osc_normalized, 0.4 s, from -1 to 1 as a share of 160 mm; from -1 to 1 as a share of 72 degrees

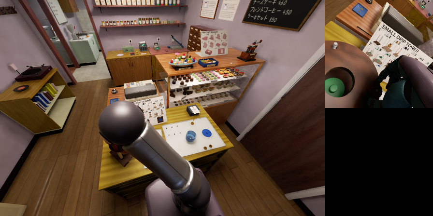R 544 245 323, -1 0 -100, 99 -14 -1, 20, tips 16 23 124, 15 71 125, 7 44 71, -10 40 64, -21 39 57. Base. Camera 20 131 979, 68 -22 -70, -30 -95 0

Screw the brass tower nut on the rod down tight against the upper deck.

[0.002, 0.001, -0.011, 0.006, -0.001, 0.315, 0.57, -0.007, -0.003, 0.000, 0.000, 0.000, 0.000, -0.006, -0.002, 0.011, 0.001, -0.001, 0.012, -0.001, -0.001, 0.007, 0.000, 0.000, 0.000]
